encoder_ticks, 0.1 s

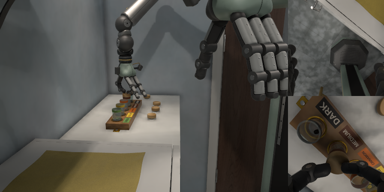R joints 41 87 -83 96 -49 -7 -14, 317 -559 79, 1 -1 -100, -35 94 -2, 14, tips 0 -17 125, 23 101 131, 0 15 126, -23 102 129. L joints 108 47 -114 124 -74 4 -105, 431 223 289, 0 0 -100, 0 -100 0, 126, tips 0 76 145, 23 -74 147, 0 -74 147, -23 -74 147. Torso joints 854. Base. Camera 711 523 360, -40 -88 -25, -91 41 -2
2517,3037,1107,3140,1495,1969,1890,14,0,-17,125,23,101,131,0,15,126,-23,102,129,3272,2581,748,3454,1205,2092,851,126,0,76,145,23,-74,147,0,-74,147,-23,-74,147,854,0,0,2048

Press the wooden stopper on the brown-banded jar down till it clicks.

2508,3015,1098,3118,1508,1972,1883,14,0,-16,131,23,103,129,0,15,134,-23,103,129,3274,2575,751,3450,1202,2098,852,126,0,76,145,23,-74,147,0,-74,147,-23,-74,147,852,0,0,2048
